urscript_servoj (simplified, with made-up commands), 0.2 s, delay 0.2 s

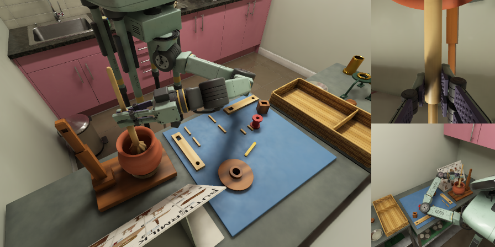R joints -25 82 64 105 34 59 -129, 530 -380 280, -57 -81 -17, 82 -58 1, 18. Torso joints 618. Base. Camera 910 -485 622, -52 44 -73, 67 74 -4
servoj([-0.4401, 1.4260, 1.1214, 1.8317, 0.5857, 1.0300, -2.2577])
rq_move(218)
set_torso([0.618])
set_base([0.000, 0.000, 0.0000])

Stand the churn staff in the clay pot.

servoj([-0.4775, 1.3350, 1.2167, 1.8748, 0.6382, 1.0173, -2.1795])
rq_move(255)
set_base([0.000, 0.000, 0.0001])
